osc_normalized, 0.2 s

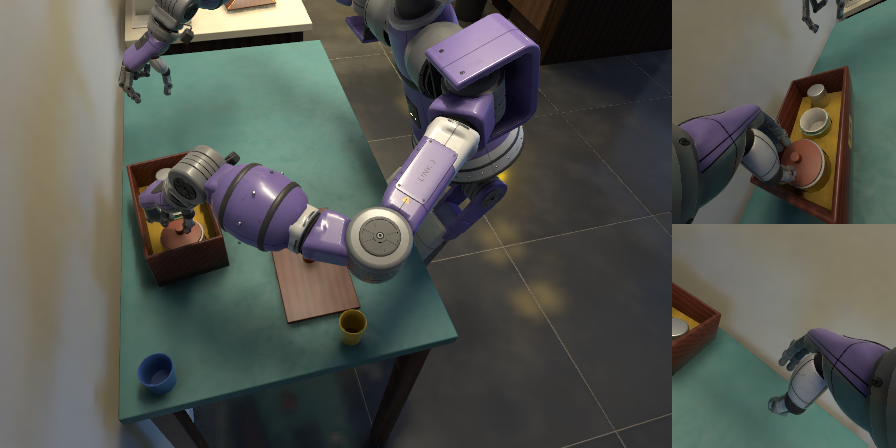R 568 -297 152, 0 0 -100, 100 0 0, 51, tips 15 13 124, 24 80 125, 6 80 125, -10 40 66. L 583 79 115, 1 -1 -100, -67 75 -1, 30, tips 15 -24 124, 24 -69 125, 7 -69 125, -10 -40 66. Base. Camera 537 707 820, -26 -57 -77, -93 37 4

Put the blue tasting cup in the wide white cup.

[0.000, 0.000, 0.000, 0.000, 0.000, 0.000, -0.06, 0.000, 0.000, 0.000, 0.000, 0.000, 0.000, 0.000, 0.000, 0.000, 0.000, 0.000, 0.000, 0.058, 0.169, 0.060, -0.003, 0.004, 0.172, -0.05, 0.000, 0.064, 0.000, 0.000, -0.065, 0.000, 0.000, -0.062, 0.000, 0.000, 0.000, 0.000, 0.000, 0.000, 0.000]
